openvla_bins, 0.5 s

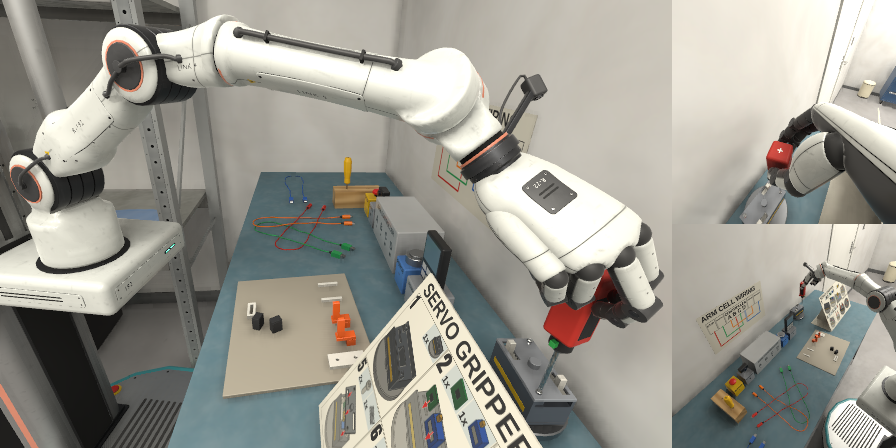R 308 77 407, 47 69 55, 38 40 -83, 36, tips 25 37 177, 33 95 177, 9 94 177, -14 61 79, -31 59 72. Base. Camera 518, 4 -90 -44

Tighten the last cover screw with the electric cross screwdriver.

128 126 127 129 99 115 40 125 129 128 128 128 128 128 130 129 128 128 128 128 128 128 128 128 128
